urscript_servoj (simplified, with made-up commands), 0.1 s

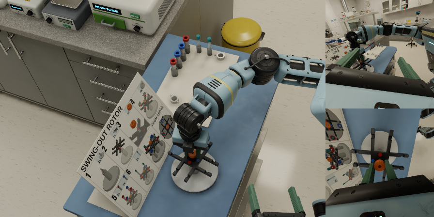R joints 128 15 -100 58 -75 91 150, 626 -127 1041, 0 0 -100, -95 31 0, 29. L joints 70 38 -13 120 115 -65 135, 425 116 1226, 6 -100 -7, -93 -3 -37, 110. Torso joints 429. Base. Camera 616 591 2296, 7 -59 -81, -99 4 -11
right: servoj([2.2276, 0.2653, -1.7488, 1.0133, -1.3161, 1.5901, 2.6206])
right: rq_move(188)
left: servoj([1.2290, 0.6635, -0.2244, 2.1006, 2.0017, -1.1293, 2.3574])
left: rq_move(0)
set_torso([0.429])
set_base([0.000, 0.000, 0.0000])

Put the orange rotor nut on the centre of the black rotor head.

right: servoj([2.2265, 0.2657, -1.7493, 1.0144, -1.3166, 1.5886, 2.6211])
right: rq_move(153)
set_base([0.000, 0.000, -0.0001])
